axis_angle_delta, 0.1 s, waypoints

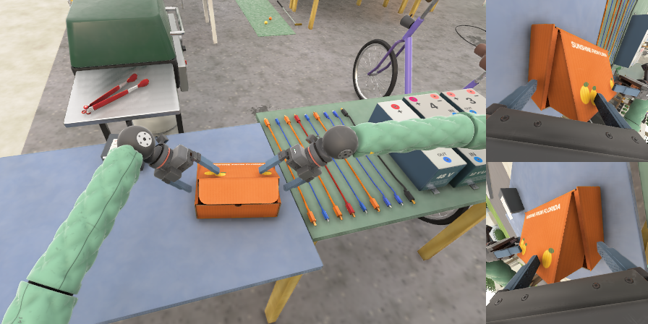R 697 -152 120, 37 61 -71, -37 -60 -71, 110. L 811 34 119, -37 -61 -70, -37 -60 71, 110. Base. Camera 351 241 759, 53 -41 -75, -57 -82 5

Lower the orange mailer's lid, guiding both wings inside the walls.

right position: -0.2 0.2 -0.3; rotation: -0.31 0.95 0.03 0.1
left position: -0.2 0.3 -0.4; rotation: 0.29 0.80 0.52 0.4; gripper: 11.0
base: 0.0 0.0 0.0
